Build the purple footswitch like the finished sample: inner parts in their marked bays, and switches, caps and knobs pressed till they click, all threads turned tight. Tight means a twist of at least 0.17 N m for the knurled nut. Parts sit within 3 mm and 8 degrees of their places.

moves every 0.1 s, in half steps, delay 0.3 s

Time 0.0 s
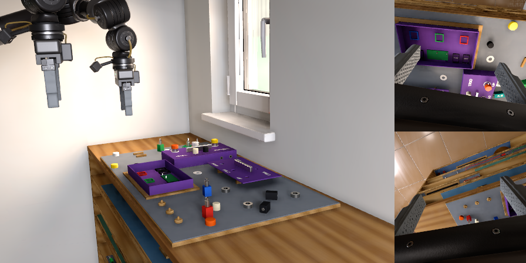C512 R424532468500600500473500596110e442449410 L445553561500600500473500596110e397470597

hold
B504500506
B514500519
B526501538
R507502508 L505506509 B536502553
B541502559
R503502510 B542502559
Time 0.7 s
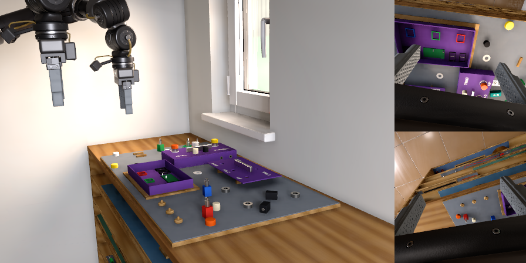C512 R427531472501600501469500595110e446449414 L444552566501600500469500595110e397470599

B538502554
B529501542
B516501523
R495498491 L498494492 B507500504
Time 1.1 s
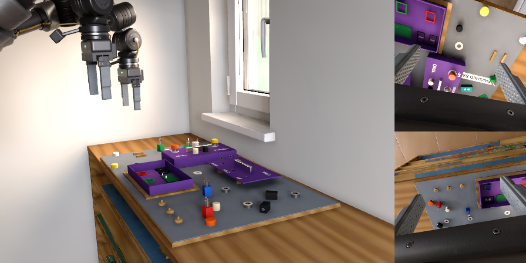C512 R443532498500600500453500588110e470449441 L444553593500600500453500588110e390470615

R496496489 B511500484
B522500465
L511504498 B532499451
B539498441
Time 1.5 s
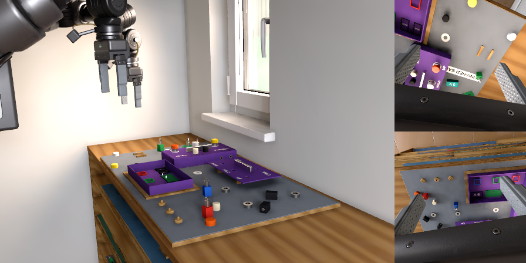C512 R447532506500600500448500586110e481450456 L443553602500600499448501586110e387470623

R510506501 L512506500 B541498439
R500500496 B539498443
B531499454
B520499470
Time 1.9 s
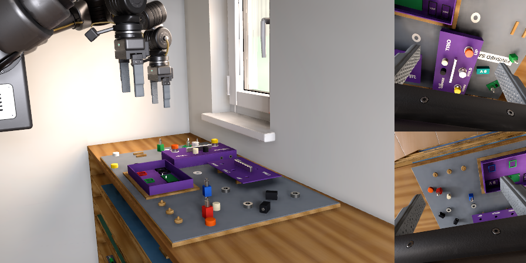C512 R463532498500600500462500592110e487449444 L474553593500600500462500592110e416470622

L493498504 B507500488
R492496507 L491498508
R491496505
hold
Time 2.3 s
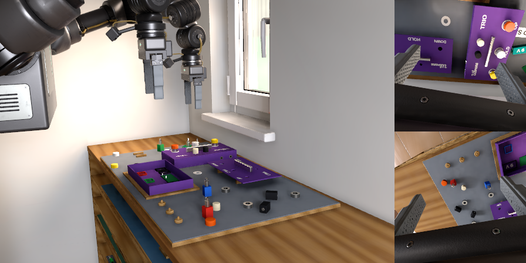C512 R475532488500600500473500596110e492450432 L497553582500600500474500596110e447470618

hold
hold
hold
hold
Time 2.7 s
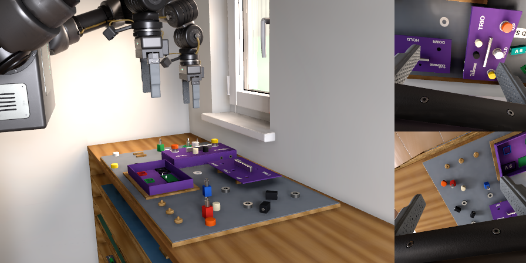C512 R473532490500600500473500596110e492449432 L494552583500600500473500596110e447470618

R497498499 L495498503500500500460
R504496491500508500500 L493502511500506500460e491490505
R516494479500518500500e488486475 L489506525500512500460e480480514
R529498458500534500500e478476450 L475522549500522500460e468486532
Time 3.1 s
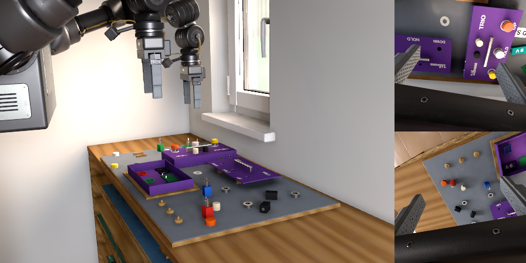C512 R473532489500600500473500596110e492449432 L495553583500600500473500596110e448470618

R538502439500548500500e473478430 L460538571500532500460e458504552
R550508423500562500500e481498414 L450554589500540500463e447522565
R557512414500570500500e479506411 L447560600500544500500e441532571
R562514411500572500500e476510414 L446562603500546500500e436534569
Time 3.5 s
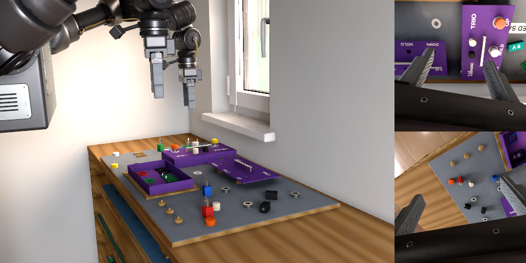C512 R478531483500600500490500599110e490447426 L491556590500600500484500599066e444467621

R563514408500572500500e478518418 L444560604500546500500e432534562
R562514407499572498500e475516424 L443558605500548500500e431540561
R558514409497572499500e474512434 L441554606500548500500e427548558
R561512409497572499500e475518441 L440552608500546500500
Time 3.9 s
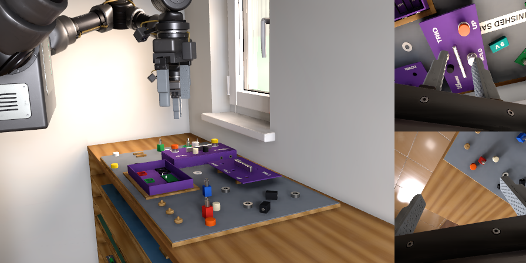C512 R490534466500600500538500592110e485447408 L480568610500600500516500599036e432473635

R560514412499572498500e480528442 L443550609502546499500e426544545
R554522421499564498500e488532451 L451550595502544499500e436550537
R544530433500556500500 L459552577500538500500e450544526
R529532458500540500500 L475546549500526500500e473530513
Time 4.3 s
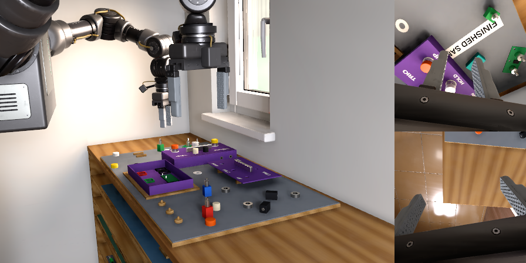C512 R502537447500600500579500561110e480451393 L468579632500600499547501588036e417482647

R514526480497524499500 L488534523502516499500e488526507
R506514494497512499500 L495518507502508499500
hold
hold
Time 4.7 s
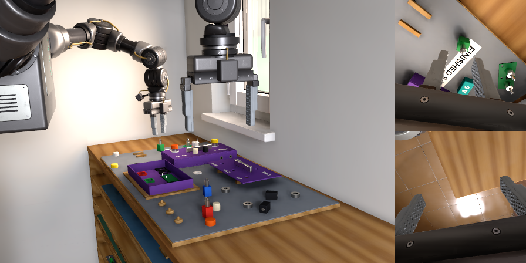C512 R510543436499600501595501530110e479458385 L461589646500600499566500575036e407491652

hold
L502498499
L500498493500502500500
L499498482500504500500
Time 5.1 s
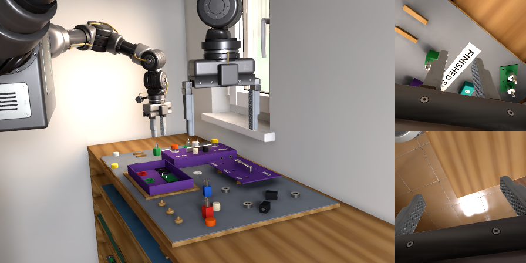C512 R510544435500600500596501526110e480459385 L460591647501600500568500573036e406493653

L496496461501508502500
L493496439501512502500
L493500435500512500500
L494504450500508500500
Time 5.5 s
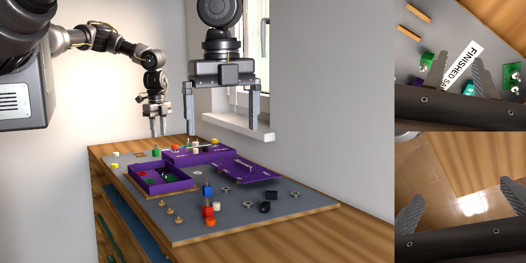C512 R510544436500600500596501527110e480459385 L460590644501600500569500572036e406493653

L496504472500504500500
L497502488
hold
hold
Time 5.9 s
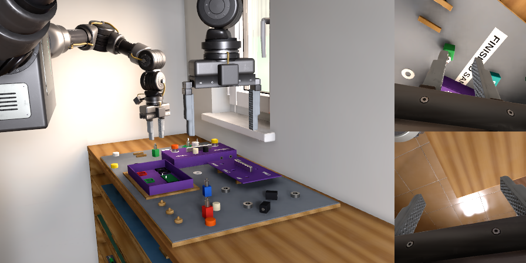C512 R510544435500600500596500527110e480459385 L459590633500600501574500567036e409493652

hold
L499498491
L497498483
L495498480498498501500
L496500481
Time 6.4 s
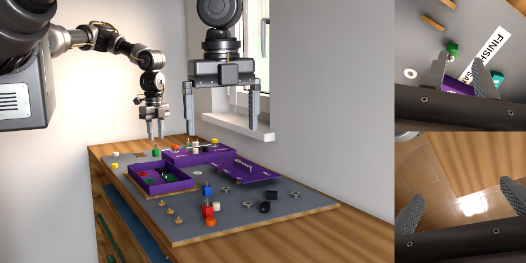C512 R510544435500600500596500527110e480459385 L459591632500600500575500567036e409493652

L497500488500498500500
hold
hold
hold
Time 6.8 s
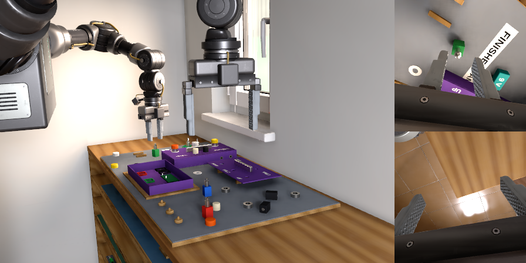C512 R510544435500600500596500527110e480459385 L458590628500600500574500567036e410493651

L500514500500498500500
L500528500500496500500
L498540501
L498544501500498500500e510518497
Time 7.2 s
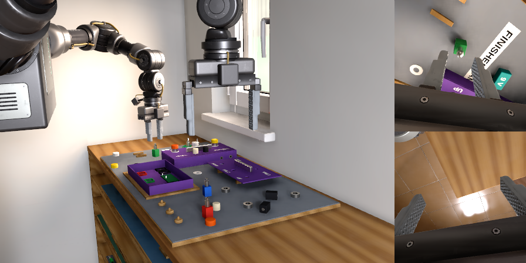C512 R510544435500600500596500527110e480459385 L458591628500600500574500568036e410493651

L498542501e511516496
L500536500
L499524498
L499514498
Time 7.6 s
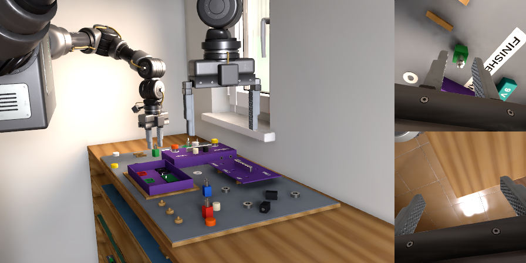C512 R510544435500600500596500527110e480459385 L458599628500600500572500569036e412497651

L500506500
hold
hold
L500500500500500500464
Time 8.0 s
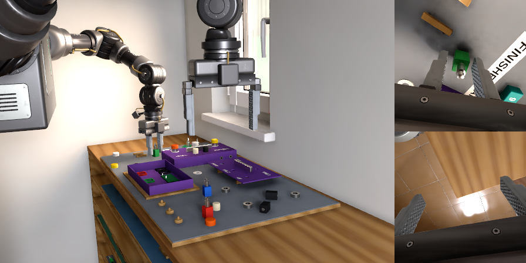C512 R510544435500600500596500527110e479459385 L458603628500600500572500569036e413499650

hold
hold
hold
hold
hold
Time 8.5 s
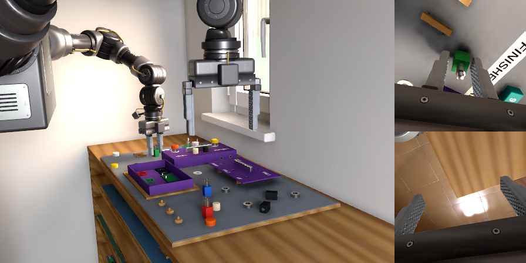C512 R510544435500600500596500527110e480459385 L458604628500600500572500569025e413500650

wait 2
L500484500
L500468496
L501450469500504500500
L503444436500510500500
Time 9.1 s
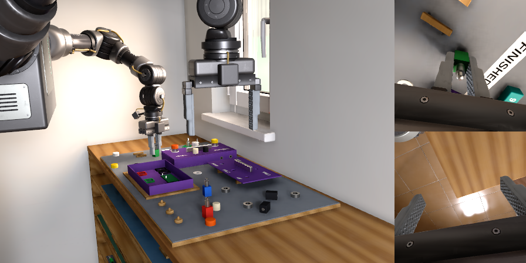C512 R510544435500600500596501527110e480459385 L458604628500600500572500569019e413500650

L503460401500516500500e545476479
L504482378500516500500e571486464
L502496367499516503500e590500448
L503500365498516501500e596502438
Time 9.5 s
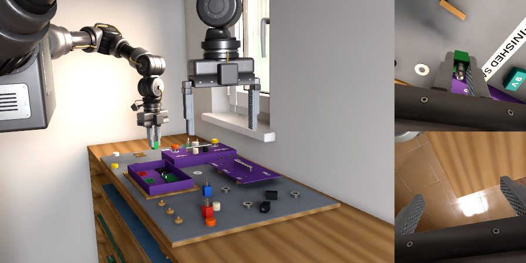C512 R510544436500600500596500527110e480459385 L458594619500600500575500566019e414495650

L501502366498518501500
L503500365500518500500
L503498365500518500500
L504500366500516500500e593504393
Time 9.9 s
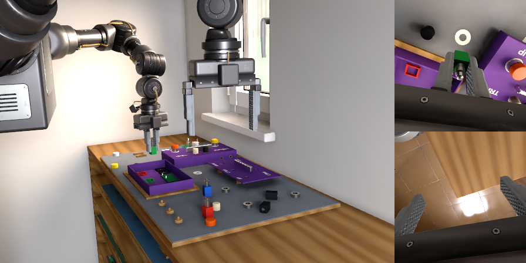C512 R511544435500600500596501527110e479459385 L459593592500600500582500557019e431494640

L504502378498516501500
L502504395498514501500
R498500501 L500508424497510499500
L499510454499506498500
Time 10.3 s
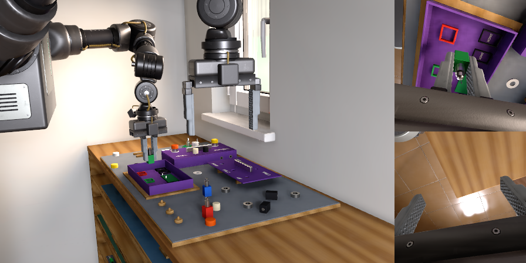C512 R511544435500600500596500527110e480459385 L460593565500600501589500546019e452495620

L501508481
hold
hold
hold
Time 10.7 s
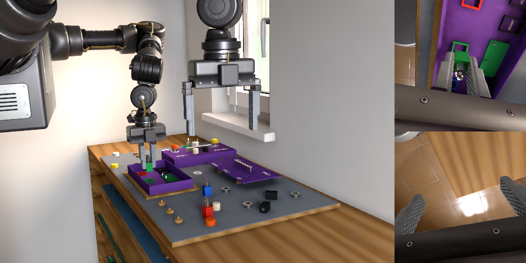C512 R510544435500600500596501527110e480459385 L460594551500600500592500540019e461498605

L499512503505500513500
L499524503510500525500
L500528500508500521500
L500524500506500510500
L500518500
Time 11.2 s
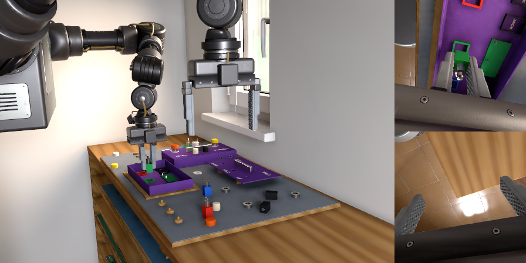C512 R510544435500600500596500527110e480459385 L460595551497600501592502540019e462499604

L500512500
L504506500499500498500
L506502499497500495500
L502504499494500485500
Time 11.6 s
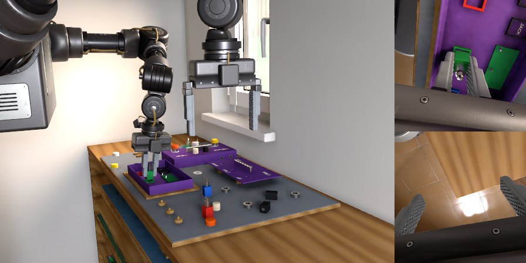C512 R511544435500600500596501527110e480459385 L460601551487599505591510540019e464503599

L498506501490500475500
L498506501491500480500e489502525
L498502501
hold
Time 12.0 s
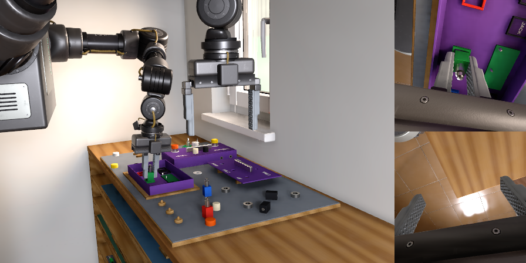C512 R510544435500600500596500527110e480459385 L461602550491600504591507540019e463504601

hold
hold
L498508501
L498516501
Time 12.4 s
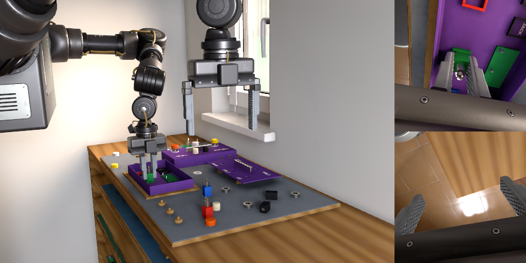C512 R510544435500600500596500527110e480459385 L461602551500600500592500540019e462504604

L498520501
L498522501
hold
hold
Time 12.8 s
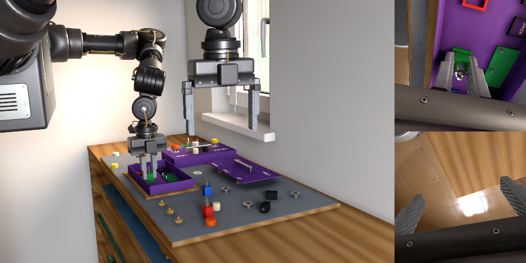C512 R510544435500600500596500527110e480459385 L461603551500600500592500540019e462504604

L498510501
L498500501
L498498501
hold
hold
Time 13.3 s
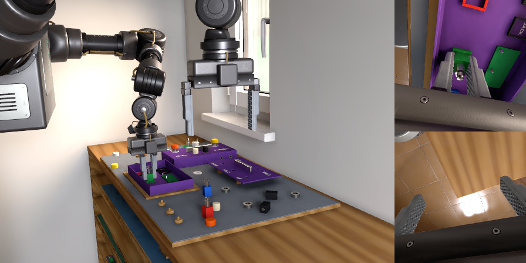C512 R510544435500600500596500527110e480459385 L461603551500600500592500540019e462504604

hold
hold
L498498501500500500510
L498498501500500500509
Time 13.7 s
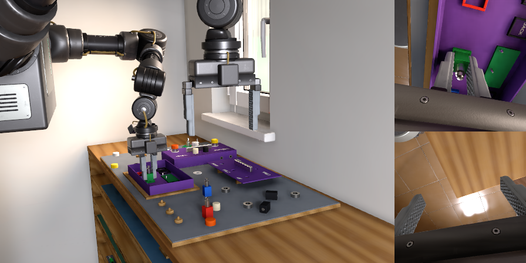C512 R510544435500600500596500527110e479459385 L460603551500600500592500540019e462504604

hold
hold
hold
hold
L500486500
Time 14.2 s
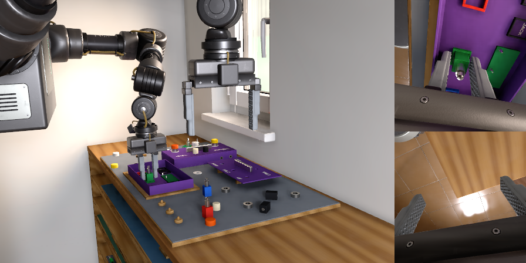C512 R510544435500600500596500527110e479459385 L460602551500600500592500540028e461504604

L502468499
L503438498
L509422492
L544436468500502500500
L581470440500506500508
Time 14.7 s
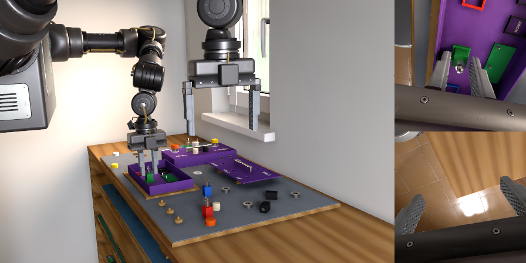C512 R510544435500600500596501527110e480459385 L460598551500600500592500540028e461502604

L604490424501508502500e532488415
L609498421501508502500e530492409
L607500422500506500500e526496404
L602502425499506498500
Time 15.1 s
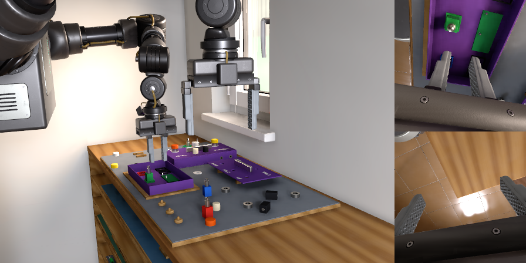C512 R510544436500600500596500527110e480459385 L471587543500600500593500537028e464492599

L593504433501506497500
L582510441501506497500
L559516459
L534520478499502498500
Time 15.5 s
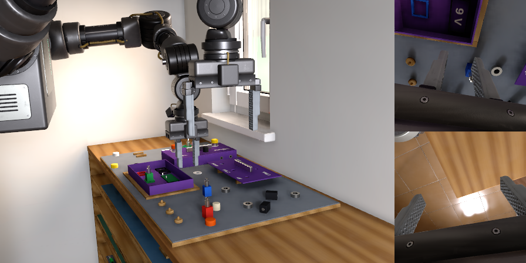C512 R510544435500600500596500527110e479459385 L495587526499600500595501533036e470492574

L512514493499502498500
hold
hold
hold
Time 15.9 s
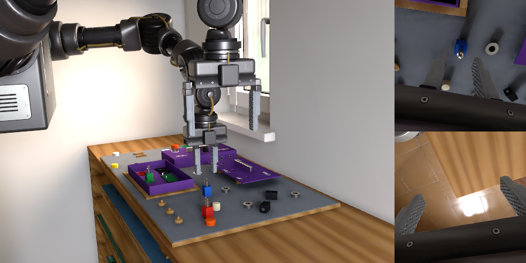C512 R511544435500600500596500527110e479459385 L504590520499600500595501531036e471495565

hold
L500512500
L500526500500498500500
L499540498
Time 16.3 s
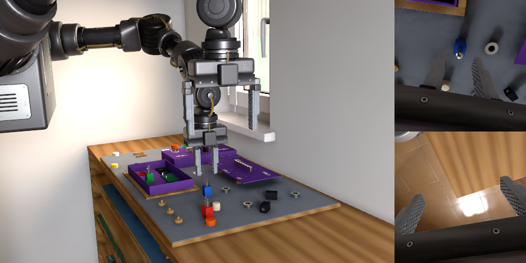C512 R510544435500600500596500527110e479459385 L504591520500600500595500530036e471495564

L500546500500498500500
L500544500
L500536500
L498526501
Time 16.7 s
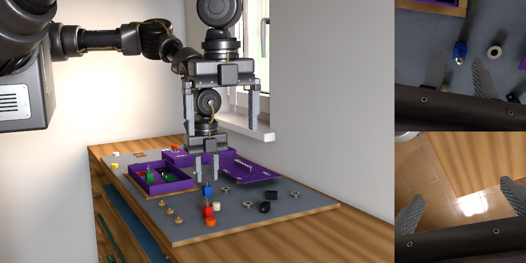C512 R510544435500600500596500527110e479459385 L504598519500600500595500531036e471501563

L498514501
hold
L500502500
L500500500500500500464
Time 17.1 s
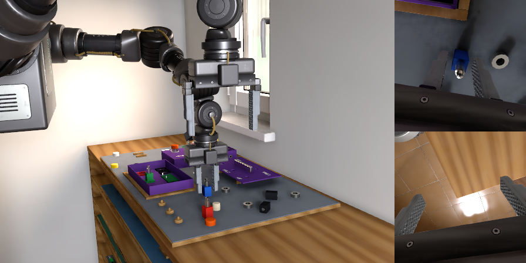C512 R510544435500600500596500527110e479459385 L504603519500600500595500531036e471505562

hold
hold
hold
hold
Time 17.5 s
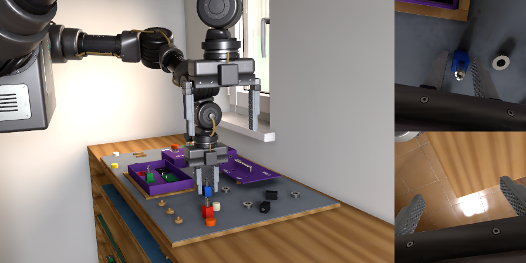C512 R510544435500600500596500527110e479459385 L504604519500600500595500531028e471505562

hold
L500484500
L495466503
L470448513500496500500e502456536
L438442524500494500500e498448561
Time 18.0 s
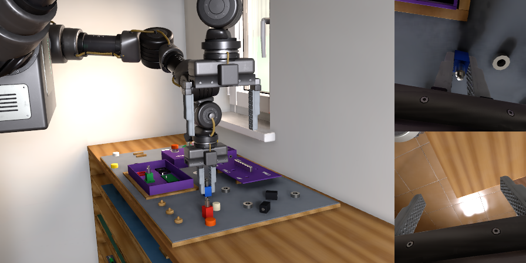C512 R510544435500600500596501527110e479459385 L504604519500600500595500531019e471505562

L402456538500492500500
L381482546501492502500
L379498547501492502500
L391506540499492503500
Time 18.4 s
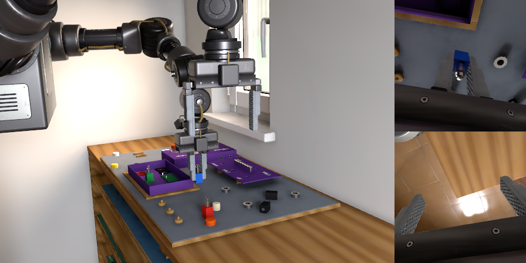C512 R511544435499600500596501527110e480459385 L495593522501600500594499534019e471497569

L422512529
L453516518
L477512509501498502500e500504504
hold
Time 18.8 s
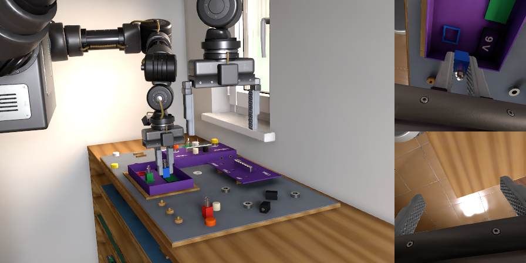C512 R510544436500600500596501527110e479459385 L473593531500600500592500539019e469497584

hold
hold
hold
L500512500487500505500
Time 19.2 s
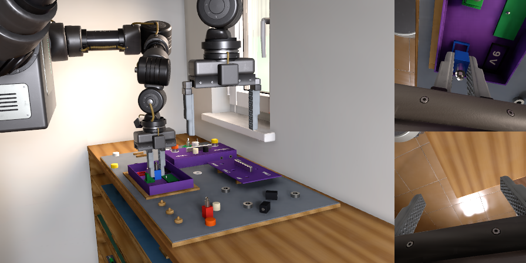C512 R510544435500600500596501527110e480459385 L468595532500600500592500540019e468498586

L500524500477500509500
L501528502479500508500
L501526502489500504500
L500518500
L499512498
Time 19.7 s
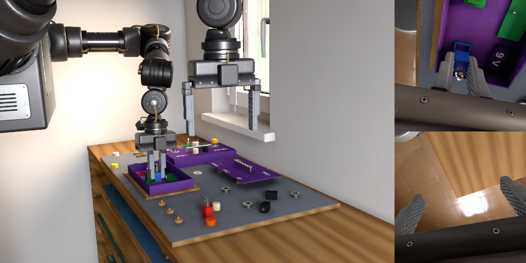C512 R510544435500600500596500527110e480459385 L468597532497600493591506540019e466502592

L501504502
L501502506503500498500
L500506504515500494500
L499508498525500490500
